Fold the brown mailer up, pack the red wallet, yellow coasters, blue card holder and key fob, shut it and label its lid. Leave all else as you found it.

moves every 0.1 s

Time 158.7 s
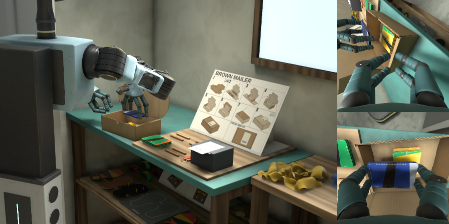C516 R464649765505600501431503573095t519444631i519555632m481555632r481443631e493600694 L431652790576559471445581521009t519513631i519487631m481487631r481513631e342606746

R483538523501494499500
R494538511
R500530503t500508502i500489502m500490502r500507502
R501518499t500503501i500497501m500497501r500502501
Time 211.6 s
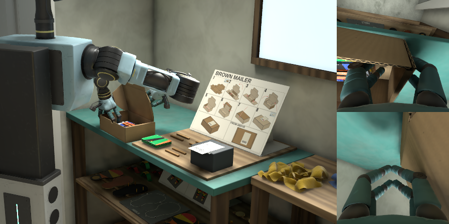C516 R484638772460564566414500449000t519491629i519504628m481506628r481493628e517596661 L436669785517597515429502570036t519527631i519474631m481474631r481527631e358599748

Rt500507497i500490495m500489494r500511495
Rt500500501i500500501m500499500r500501500
Rt500497502i500504502m500503502r500497502 Li500474502
Rt500497501m500503501r500497501
Ri500503501
Rt500505498i500495497m500493497r500507497
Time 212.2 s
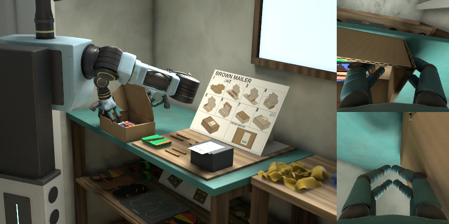C516 R484638772461564566414500449000t519489630i519505629m481508629r481491629e517596661 L436669785517597515429502570036t519527631i519474631m481474631r481527631e358599748

Rt500511495i500487492m500485492r500515492
Rt500512494i500485491m500483491r500517491
Rt500507497i500490495m500489494r500511494
Rt500500501i500500501m500499499r500501499 Li500473502
Rt500497501i500504502m500504501r500497501
Rt500497501r500497501
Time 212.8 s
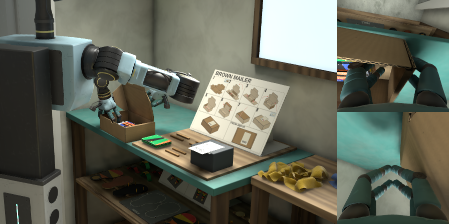C516 R484638772460564566414500449000t519490630i519504629m481508629r481492628e517596661 L436669785517597515429502570036t519527631i519474631m481474631r481527631e358599748

Rm500502501
Rt500505498i500495497m500493497r500507497
Rt500511495i500487492m500484492r500515492
Rt500512494i500485491m500483491r500517491
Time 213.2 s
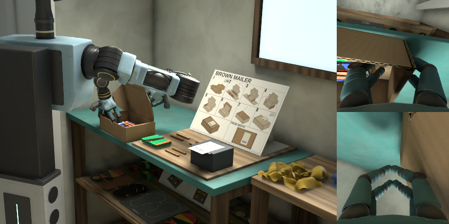C516 R484638772460564566414500449000t519492629i519503627m481506628r481494628e517596661 L436669785517597515429502570036t519527631i519474631m481474631r481527631e358599748

Rt500507497i500490495m500489495r500511495
Rt500500501i500500501m500499500r500501500 Li500472501
Rt500497502i500505502m500503502r500497502
Rt500497501m500503501r500497501
Ri500503501
Rt500505498i500494497m500493497r500507497
